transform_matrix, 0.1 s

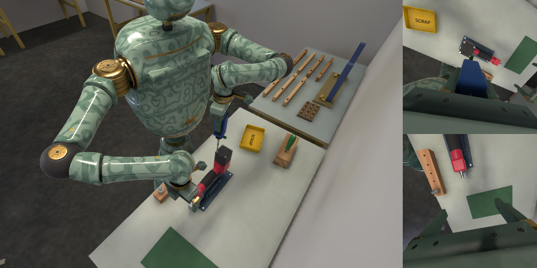R 405 -255 252, -1 0 -100, 99 17 -1, 110. L 323 2 388, 3 0 -100, 39 -92 1, 42. Base. Camera 682 -433 968, -48 45 -75, 67 74 2
right matrix: -0.169 0.986 -0.011 0.405 0.986 0.169 -0.002 -0.255 0.000 -0.012 -1.000 0.252; gripper: 0.110
left matrix: 0.922 0.385 0.028 0.323 0.385 -0.923 -0.001 0.002 0.025 0.012 -1.000 0.388; gripper: 0.042
base: 0.000 0.000 0.000

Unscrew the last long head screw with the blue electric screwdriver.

right matrix: -0.169 0.986 -0.010 0.404 0.986 0.169 -0.002 -0.255 0.000 -0.011 -1.000 0.252
left matrix: 0.923 0.385 0.030 0.321 0.385 -0.923 -0.002 0.002 0.027 0.013 -1.000 0.397; gripper: 0.031
